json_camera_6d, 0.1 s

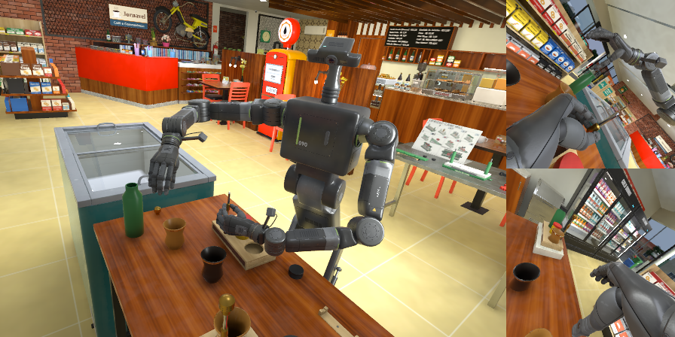R -269 61 929, -9 99 9, 6 10 -99, 93, tips 15 -7 124, 21 102 125, 4 101 125, -13 101 122, -27 97 106. L -91 142 1069, -34 -45 83, 93 -5 36, 12, tips 15 -32 126, 21 -59 127, 3 -59 125, -12 -71 122, -28 -73 109. Base. Camera 703, 10 -92 -38
{"right": {"position": [-0.269, 0.061, 0.929], "rotation": [0.994, 0.088, 0.067, 0.058, 0.099, -0.993], "gripper": 0.093, "thumb": [0.015, -0.007, 0.124], "index": [0.021, 0.102, 0.125], "middle": [0.004, 0.101, 0.125], "ring": [-0.013, 0.101, 0.122], "little": [-0.027, 0.097, 0.106]}, "left": {"position": [-0.091, 0.142, 1.069], "rotation": [0.122, -0.892, -0.434, 0.934, -0.045, 0.355], "gripper": 0.012, "thumb": [0.015, -0.032, 0.126], "index": [0.021, -0.059, 0.127], "middle": [0.003, -0.059, 0.125], "ring": [-0.012, -0.071, 0.122], "little": [-0.028, -0.073, 0.109]}, "base": [0.000, 0.000, 0.000]}

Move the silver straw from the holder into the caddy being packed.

{"right": {"position": [-0.319, 0.044, 0.923], "rotation": [0.992, -0.037, -0.124, -0.116, 0.165, -0.979], "gripper": 0.096, "thumb": [0.015, -0.010, 0.124], "index": [0.021, 0.103, 0.125], "middle": [0.004, 0.104, 0.125], "ring": [-0.013, 0.104, 0.122], "little": [-0.028, 0.103, 0.104]}, "left": {"position": [-0.091, 0.142, 1.069], "rotation": [0.122, -0.892, -0.435, 0.934, -0.045, 0.355], "gripper": 0.014, "thumb": [0.015, -0.031, 0.126], "index": [0.021, -0.062, 0.127], "middle": [0.003, -0.061, 0.125], "ring": [-0.012, -0.074, 0.122], "little": [-0.028, -0.076, 0.109]}, "base": [0.000, 0.000, 0.000]}
